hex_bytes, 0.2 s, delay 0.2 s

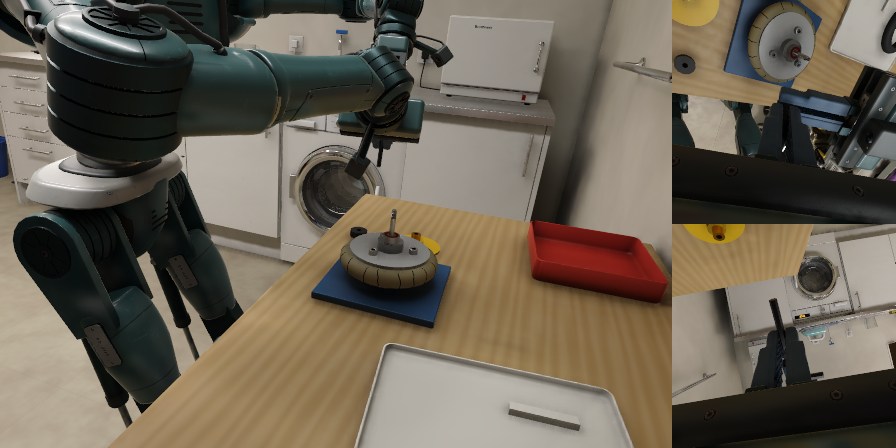R 83 160 736, 14 51 85, -99 -1 17, 6. L 83 136 755, -10 86 -50, -13 -50 -85, 5. Base. Camera 371, 2 38 92, 100 -6 0

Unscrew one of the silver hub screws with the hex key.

800800800800800800CD9800800800800800800FFE800800800
